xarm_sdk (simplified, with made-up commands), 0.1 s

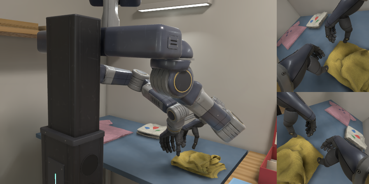R 490 -96 58, -20 -11 -97, -20 98 -7, 36, tips 15 21 124, 21 72 125, 4 72 125, -13 73 121, -27 75 110. L 379 -86 61, 11 -16 -98, -57 -82 7, 36, tips 15 -21 124, 21 -72 125, 4 -72 125, -13 -73 122, -28 -75 110. Base. Camera -531 -559 484, 78 60 -16, 61 -79 4
right.set_servo_cartesian([490.0, -96.0, 57.8, -176.1, -12.8, -169.0])
right.set_gripper_position(318)
right.move_thumb(15.0, 21.3, 124.5)
right.move_index(21.1, 71.9, 125.0)
right.move_middle(4.0, 72.4, 125.1)
right.move_ring(-12.5, 72.5, 121.4)
right.move_little(-27.1, 74.7, 109.6)
left.set_servo_cartesian([378.7, -85.7, 61.2, 176.0, -10.4, -34.1])
left.set_gripper_position(320)
left.move_thumb(14.9, -21.2, 124.1)
left.move_index(21.1, -72.2, 125.1)
left.move_middle(3.8, -72.5, 125.2)
left.move_ring(-12.5, -72.6, 121.8)
left.move_little(-27.8, -74.9, 109.6)
base.move(0.0, 0.0, 0.0)

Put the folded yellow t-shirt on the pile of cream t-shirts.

right.set_servo_cartesian([489.1, -95.8, 57.1, -176.0, -12.9, -169.0])
right.move_thumb(15.2, 21.2, 124.4)
right.move_middle(4.0, 72.5, 125.0)
right.move_ring(-12.5, 72.6, 121.4)
right.move_little(-27.1, 74.9, 109.6)
left.set_servo_cartesian([380.5, -87.3, 57.7, 175.9, -10.8, -32.1])
left.set_gripper_position(324)
left.move_thumb(15.0, -20.9, 124.2)
left.move_index(21.1, -72.3, 125.1)
left.move_middle(3.8, -72.8, 125.2)
left.move_ring(-12.5, -72.6, 121.7)
left.move_little(-27.8, -75.1, 109.6)
base.move(0.1, 0.1, 0.0)
